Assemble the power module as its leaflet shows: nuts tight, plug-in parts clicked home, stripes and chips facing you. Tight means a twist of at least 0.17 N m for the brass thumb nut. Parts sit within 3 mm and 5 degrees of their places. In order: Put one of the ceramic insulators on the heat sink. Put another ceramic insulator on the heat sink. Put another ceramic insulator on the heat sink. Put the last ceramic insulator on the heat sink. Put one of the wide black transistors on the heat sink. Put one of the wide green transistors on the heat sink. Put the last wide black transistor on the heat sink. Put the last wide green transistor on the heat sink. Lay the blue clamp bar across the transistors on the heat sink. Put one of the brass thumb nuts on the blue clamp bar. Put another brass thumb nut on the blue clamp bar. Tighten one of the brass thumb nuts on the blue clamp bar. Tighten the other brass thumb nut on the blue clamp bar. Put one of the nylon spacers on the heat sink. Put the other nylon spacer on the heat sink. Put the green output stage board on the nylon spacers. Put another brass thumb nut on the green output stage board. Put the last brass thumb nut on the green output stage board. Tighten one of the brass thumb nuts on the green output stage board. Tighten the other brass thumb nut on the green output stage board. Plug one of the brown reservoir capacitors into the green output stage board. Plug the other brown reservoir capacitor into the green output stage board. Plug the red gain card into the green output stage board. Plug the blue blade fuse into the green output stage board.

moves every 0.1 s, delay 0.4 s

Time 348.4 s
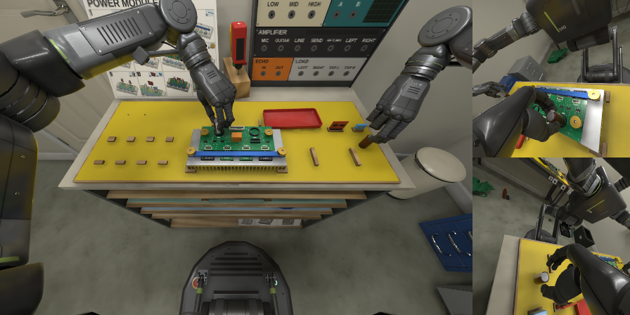C558 R600583325500600500448500415037t515521625i524572625m507573626r490540566l478539560e620531273 L488577329502600497429503570017t516468624i523436625m506437625r490457556l478458551e416534299 E500545

L499504499
L499504499
hold
L499503499
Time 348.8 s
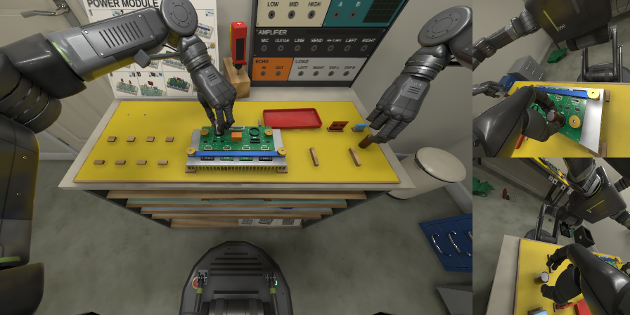C558 R600583325500600500448500415037t515521624i524572625m507573626r490540566l478539560e620531273 L488579329502600497429503570017t515468624i523436625m506437625r490457556l478458551e416535299 E500545

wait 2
R498504499500502500500 L499501499
R498510499500503500500 L499500499
R498513499 L499499499e502495500
R499512499 L499497499e502495500
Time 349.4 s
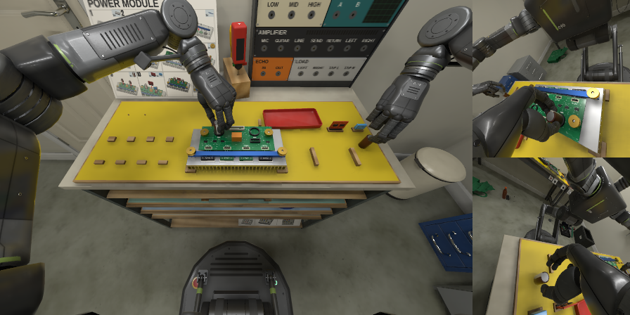C558 R600583325500600500448500415037t515521624i524572625m507573626r490540566l478539560e620531274 L488580329502600498429503570017t515469624i523437625m506437625r490457556l478458551e416535299 E500545

R499509498
R499505499
hold
R499499499
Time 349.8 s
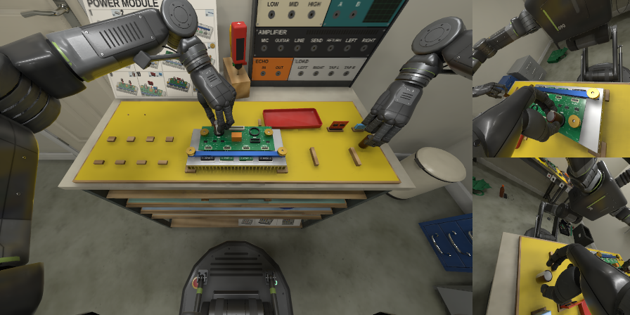C558 R600588325500600500446500416037t515521625i524572625m507573626r490540566l478539560e620533273 L488579329502600497429503570017t515468624i523437625m506437625r490457556l478458551e416534299 E500545

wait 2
Rt500504500i500497500m500497500 Lt500484495i499508497m500508497
Rt500507500i500495500m500494500 Lt500495499i500503499m500503499
Ri500495500 Lt500501500i500499500m500499500
Rt500505500i500495500m500494500 Lt500501500i500499500m500499500
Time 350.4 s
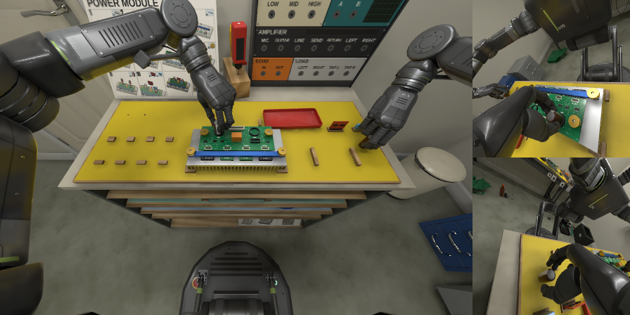C558 R600590325500600500446500416037t515521624i524572625m507573626r490540566l478539560e621534273 L488579329502600497429503570017t515468624i523437625m506437625r490457556l478458551e416534299 E500545

Rt500505500i500495500m500494500 Lt500501500i500498500m500498500
Ri500495500m500494500 Lt500502500i500498500m500498500
Rt500499500i500494500m500499500 Lt500507499i500494500m500494499r500501501l500501501
Rt500502499i500499500m500498499 Lt500507500m500494500r500503503l500500503
Rt501511497i499497499m500495498r500500499l501500499 Lt500505500i500497500m501496500r500502506l500501504
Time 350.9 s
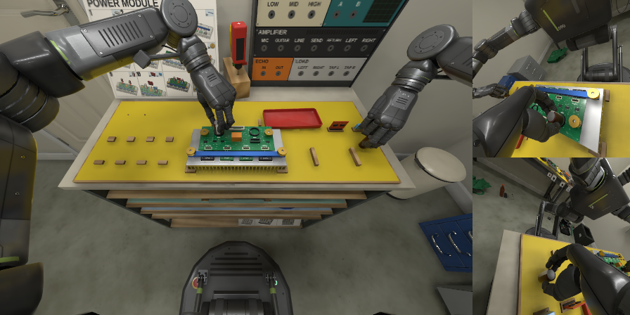C558 R600590325500600500446500416024t515527625i524567625m507566626r490540566l478539560e621534273 L488579329502600497429503570021t515471625i524435625m506435625r490457556l478458551e416534299 E500545

R499499499t502518495i499495498m499492497r500500497l501500497 Li500499500l501503504
Rt502518495i499493498 Ll501502505
Rm499492497r500500497l501500497 Lr500500502
Rt501515496m500492497r500500497l501500497 Lr500500502
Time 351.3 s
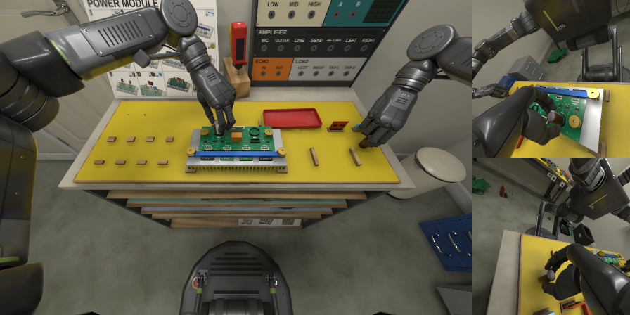C558 R600590325500600500446500416021t515527625i524562626m507563626r490540566l478539560e621534273 L488579329502600497429503570031t515476624i524430625m506430625r490459557l478459552e416534299 E500545

Lr500500502l500500502
Rr500500497l500500498 L499500499r500500502
Rt501516495i498492497r500501497l500500498 Lr500500502
Ll501500500
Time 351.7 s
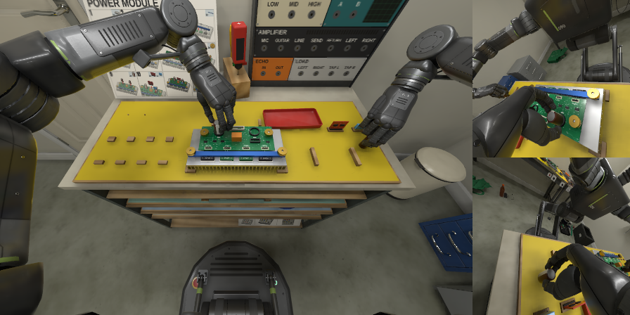C558 R600590325500600500446500416017t515530624i524563626m506562626r490540563l479539557e621534273 L488579329502600497429503570034t515478624i524429625m507429625r490460562l478461557e416534299 E500545

Rt501517495r500501498l500501498
R499498499r500501498 L499498499
R499495499 L499493499
R499490499r500501499l500501499 L499487499
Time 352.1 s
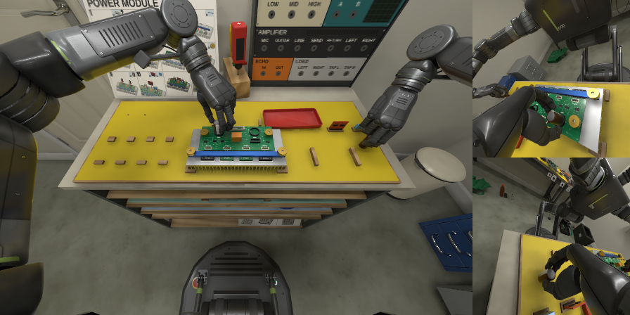C558 R600590325500600500446500416017t515530624i524563626m506562625r490540559l479539554e621534273 L488579329502600497429503570034t515478624i524429625m507429625r490460565l478461560e416534299 E500545

R499484499r499501499 L496476498500498500500
R498478499e497490500 L489468496500497500500
R494466499500502500500e495484502 L476466493501493500500
R488456499500504500500 L463472490501489501500
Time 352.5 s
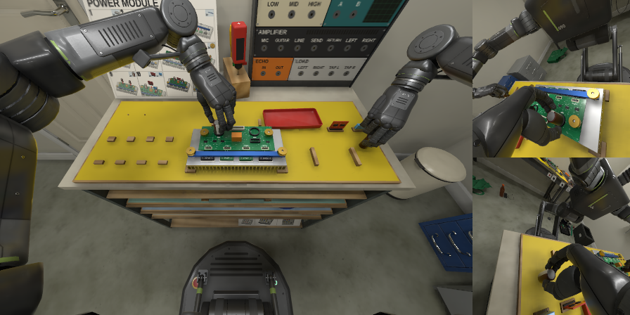C558 R600590325500600500446500416017t515530624i523563625m506562626r490541557l479540552e621534273 L488578329502600497429503570034t515478624i524429625m507429625r490460566l479461560e416534299 E500545

R475456500500508499500e492481502 L453480488500485501500e458491474
R462465500500512499500e492483503 L450488488500484501500e456496470
R452478501500515500500e493488503 L449493488500484500500e457501467
R448488502500518501500e494492503 L449495488500484501500e460504464
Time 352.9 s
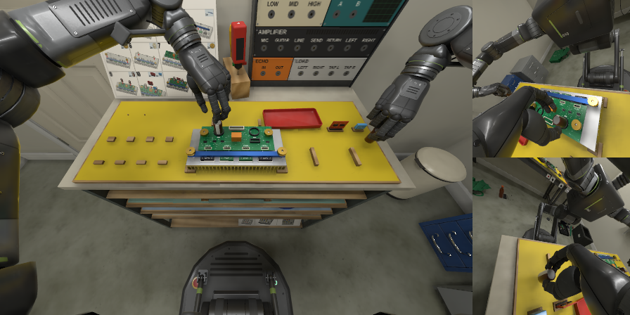C558 R599581325500600500445500416017t515530624i523563625m506562626r490542556l478541551e620530273 L483567328502600498425503567034t515478624i524429625m507429625r490460566l479461560e411529296 E500545

R445496501500519501500t501520494i499490497m500490496r500501499l500501500e494493504 L449496487500484501500e462505464
R445498501500519500500t501521493i499489497 L450496487500484501500
R445499501500519500500 L451500488501484501500
R445500502500519501500e493502509 L455505489500486501500
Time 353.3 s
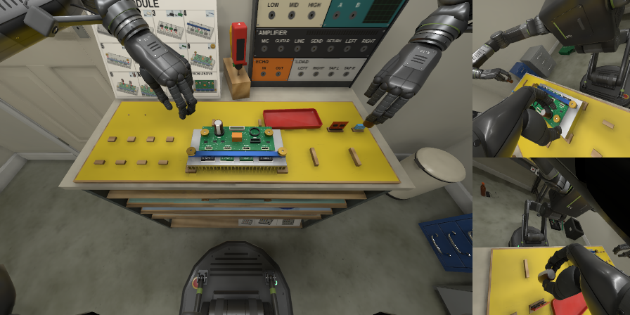C558 R585567326501600501433501426017t515530624i523563625m506562626r490542556l478541551e618523273 L464561324501600499412502548034t515478624i524429625m507429625r490460566l479461560e393527283 E500545

R444500502501519501500m499489495e491500510 L469511492500490501500
R445500502501518501500e488494509 L486514496
R446500502501518501500e487495510 L497510498500499500500
R446501502500519501500e485498513
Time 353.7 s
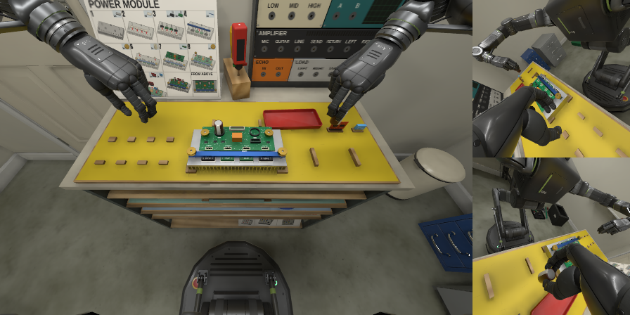C558 R563566327502600500415501447017t515531624i524563625m507562626r490543556l478542551e615520275 L443561319500600500404500526034t515478624i524429625m507429625r490460566l479461560e378531267 E500545

R445503502501519501500e482496514
R447508501501518501500e479490512
R459518501501514501500
R472524501501510501500
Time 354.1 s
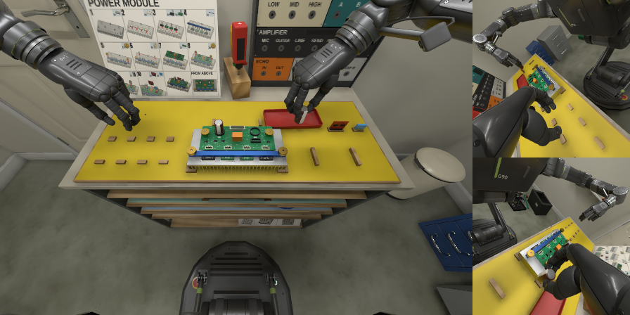C558 R540566328501600500404501471017t515531624i524562625m506562625r490543556l478542551e610518279 L434565317500600500402500517034t515478624i524429625m507429625r490460566l479461560e374534260 E500545

R487523500
R497515499
R501508499
hold
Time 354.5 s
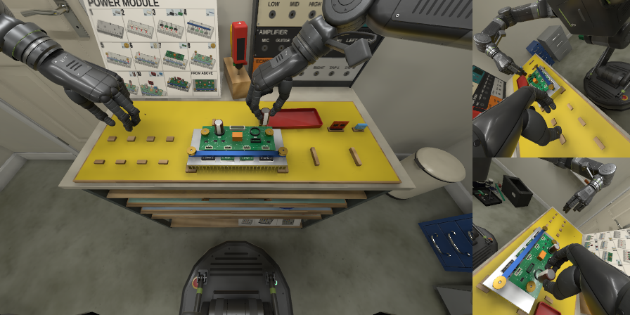C558 R518569329501600499400501496017t515531624i524562625m506562625r490543556l478542551e602515285 L434566317500600500402500517034t515478624i524429625m507429625r490460566l479461560e374534260 E500545

hold
hold
hold
hold
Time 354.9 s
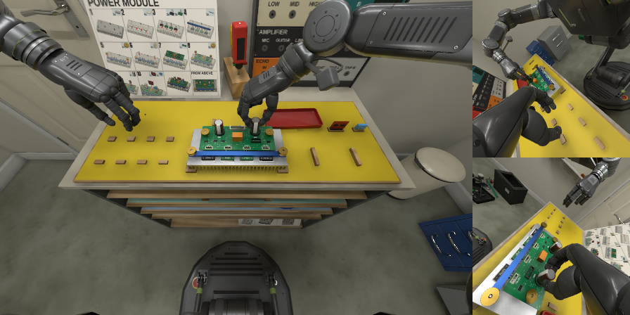C558 R515576329501600500400501500017t515531624i524562625m506562625r490543556l478542551e601517286 L434566317500600500402500517034t515478624i524429625m507429625r490460566l479461560e374534260 E500545

R503499500 L502499500
hold
L502499499
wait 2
R502500499501500501500
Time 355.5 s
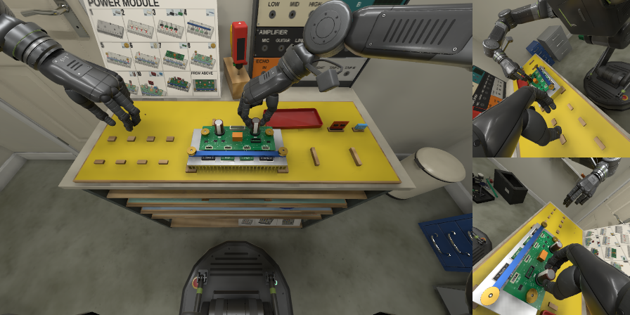C558 R515577329500600500400500500017t515531624i524562625m506562625r490543556l478542551e601518287 L434566317500600500402500517034t515478624i524429625m507429625r490460566l479461560e374534260 E500545

R502500499501500503500
R502500499t502521493i497489496m500490496
R501501499
R501501499
R501502499
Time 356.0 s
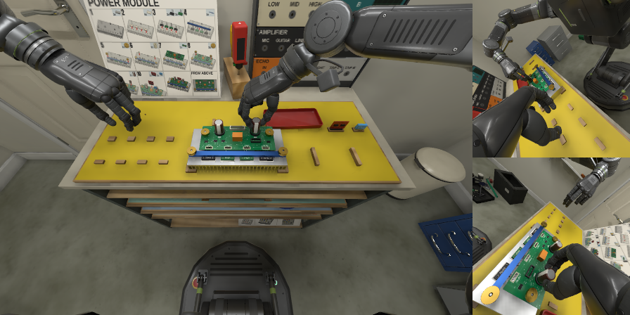C558 R515577329500600500400500500017t515531624i524562625m506562625r490543556l478542551e601518286 L435566317500600500402500517034t515478624i524429625m507429625r490460566l479461560e374534260 E500545

R501503499
R501503499
R501503499e498499501
R501504499
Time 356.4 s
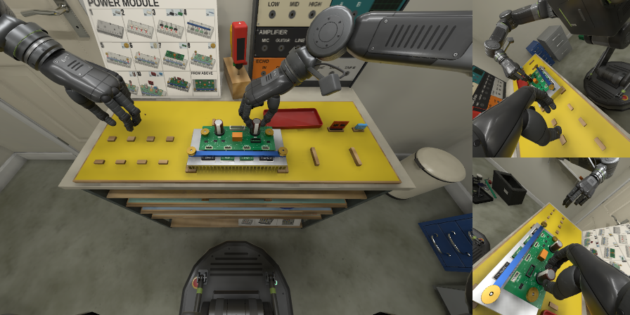C558 R515578329498600501400498500017t515531624i523563625m507562625r490543556l478542551e602519286 L435566317500600500402500517034t515478624i524429625m507429625r490460566l479461560e374534260 E500545

R501504499
hold
hold
R501502499
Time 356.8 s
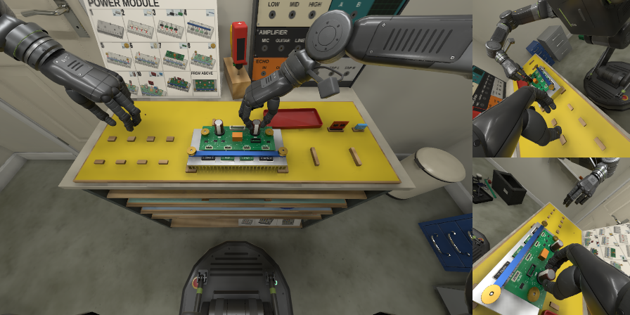C558 R515579329498600501400498500017t515531624i523563625m507562625r490543556l478542551e602520286 L435566317500600500402500517034t515478624i524429625m507429625r490460566l479461560e374534260 E500545

R501500499
R501499499
R501498499
R501497499
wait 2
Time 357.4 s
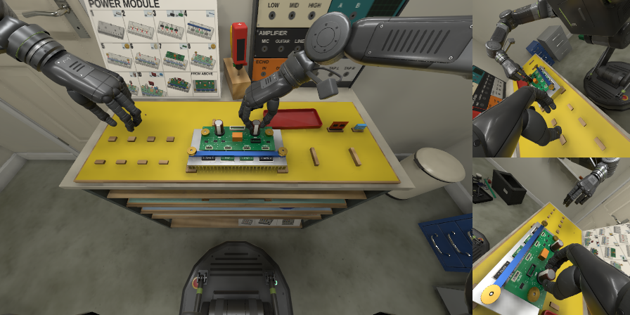C558 R515579329498600501400498500017t515531624i523563625m507562625r490543556l478542551e602520287 L435566317500600500402500517034t515478624i524429625m507429625r490460566l479461560e374534261 E500545

Rt501511497i499494498m500495498
R501498499t500501500i500499500m500499500
Rt500499500i500501500m500501500
Rt500499500i500501500m500502500
Rt500498500i500502500
Rt500498500i500503500m500503500
Rt500494499i500507499m500508499r500499504l501498502
Rt500495500i500505500m500506500l500499503
Ri500503500r500498507l501498505
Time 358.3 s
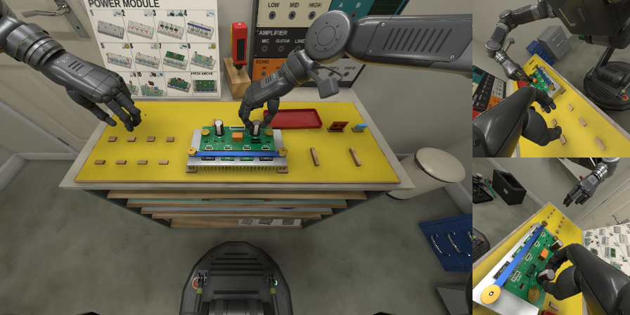C558 R515579329498600501400498500021t515528625i524565626m507565626r490543556l478542551e602519286 L435566317500600500402500517034t515478624i524429625m507429625r490460566l479461560e374534260 E500545

Rl500499504
Rr500501503
Rr500500502l500500502
Rr500500502
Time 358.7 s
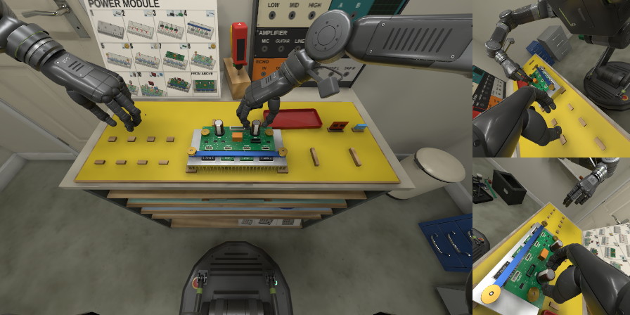C558 R515579329498600501400498500033t514523624i524571625m507571626r490542559l478541553e602519286 L435566317500600500402500517034t515478624i524429625m507429625r490460566l479461560e374534260 E500545

Rr500499503l501500502
Rr500500501
R501500499r500499501
hold
Rl500499501
R501496499
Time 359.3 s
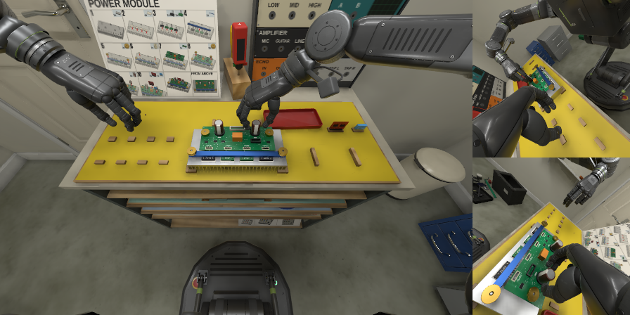C558 R515579329498600501400498500034t514522625i524571625m507571626r490541566l478540558e602519286 L435566317500600500402500517034t515478624i524429625m507429625r490460566l479461560e374534260 E500545

R500490499
R502478499500501500500
R505466499500503500500e501484491
R516460501500510500500
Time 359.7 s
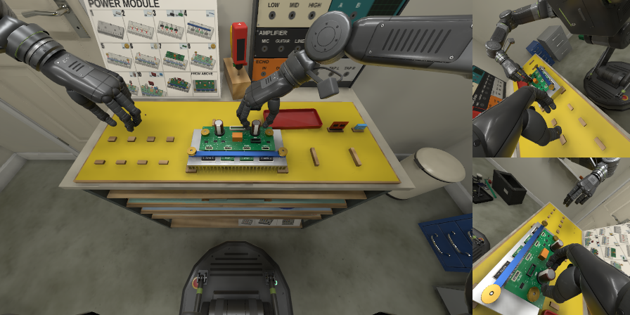C558 R515579329498600501400498500034t514522625i524571625m507571626r490540566l479539559e602520286 L435566317500600500402500517034t515478624i524429625m507429625r490460566l479461560e374534260 E500545

R531462504500519500500
R544472506499528500500e525484466
R552484508499533500500e528491464
R554493508499535499500e530505468
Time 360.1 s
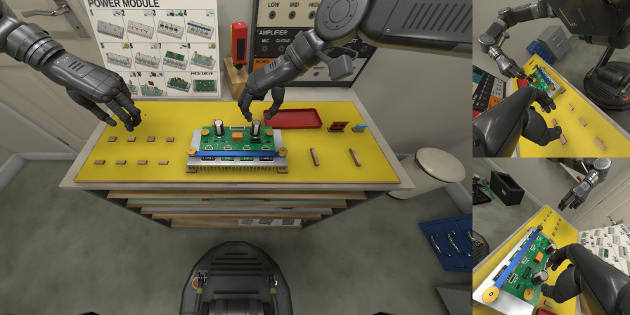C558 R517569329498600501400498503034t514522625i524571625m507571626r490540566l478539560e603516284 L435566317500600500402500517034t515478624i524429625m507429625r490460566l479461560e374534260 E500545

R555498509499536499500e530515472
R555499509500537499500e527516473
R556499509500537499500e522515476
R556499509500536499500e519517480
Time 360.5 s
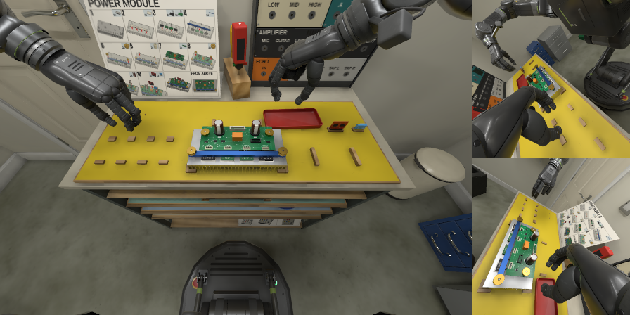C558 R535559333498600500410498543034t514522625i524571625m507571626r490540566l478539560e612510271 L435566317500600500402500517034t515478624i524429625m507429625r490460566l479461560e374534260 E500545

R555501509500536499500e515516484
R552509509500535499500e511516489
R548520508499532498500e510518492
R539533506499526498500e508519496
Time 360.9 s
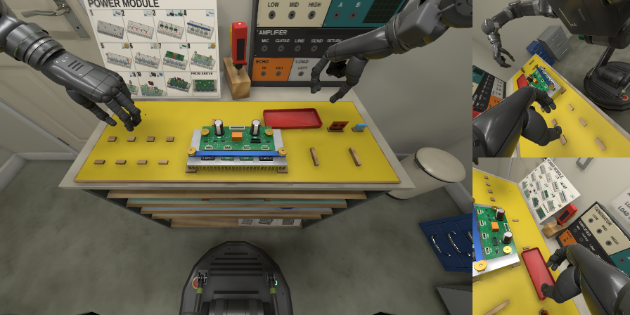C558 R559559337499600500445499583034t514522625i524571625m507571626r490540566l478539560e624516259 L435566317500600500402500517034t515478624i524429625m507429625r490460566l479461560e374534260 E500545

R525543504500517499500e506517498
R513544501500508499500e503513501
R505535500500503499500e502508501 L500499499
R500520499
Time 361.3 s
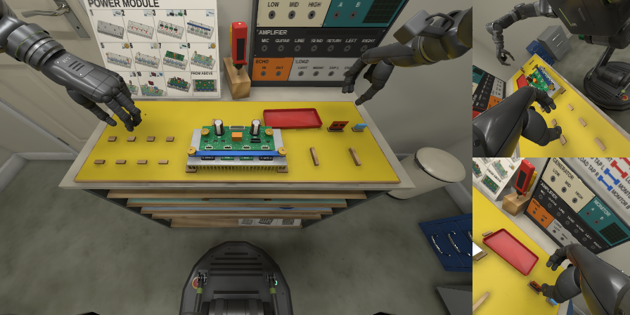C558 R580565341499600500490500599034t514522625i524571625m507571626r490540566l478539560e630524254 L435566317500600500402500517034t515478624i524429625m507429625r490460566l479461560e374534260 E500545

R499509499
hold
R500499499
hold
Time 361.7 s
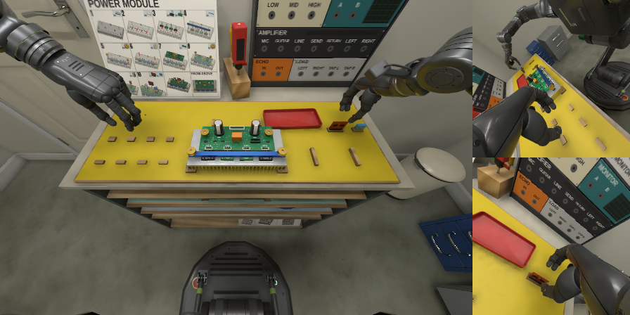C558 R585581342500600500501500600034t514522625i524571625m507571626r490540566l478539560e632530253 L435566317500600500402500517034t515478624i524429625m507429625r490460566l479461560e373534260 E500545

R500501499t501506500i500495500m500494500
R499505499
R499509499t500506500i500495500m500494499
R499510499t500504499
R500509499t501510497i499495499m499495498r500501498l501501498
R500507499t500501500i500499500m499500500r500501500l501500500
